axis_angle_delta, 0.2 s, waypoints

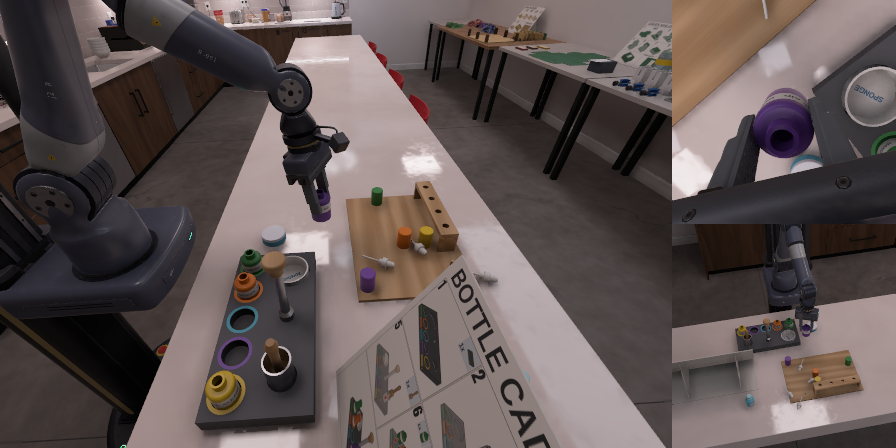R 508 22 151, 16 -6 -99, -39 -92 0, 41. Base. Camera 527 -490 508, 2 77 -63, 100 -6 -4

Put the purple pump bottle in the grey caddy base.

position: -4.3 -3.6 0.0; rotation: -0.17 0.05 -0.98 3.0; gripper: 3.1
base: 0.0 0.0 0.0
